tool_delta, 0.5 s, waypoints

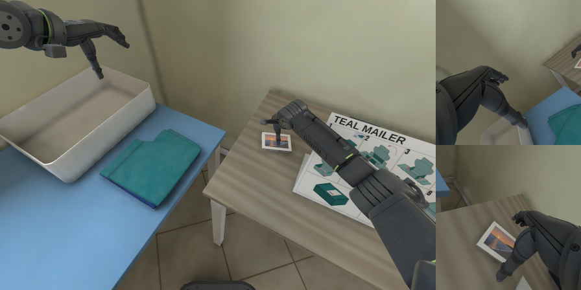R 217 593 519, -1 100 -6, 14 7 99, 81, tips -1 -16 99, 18 102 96, 4 103 98, -10 103 94, -24 100 76. L -250 257 461, 17 94 29, -47 34 -81, 81, tips 13 12 103, 18 -87 105, 3 -91 104, -11 -91 102, -23 -89 85. Base. Head 0 52. Camera 1484, 0 79 61, 100 0 0

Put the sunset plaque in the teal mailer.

R495510520t498500500i500500500m500500500r500499500l500500500 L500500500t500500500i500496498m500499500r500500500l500500500 B500500500
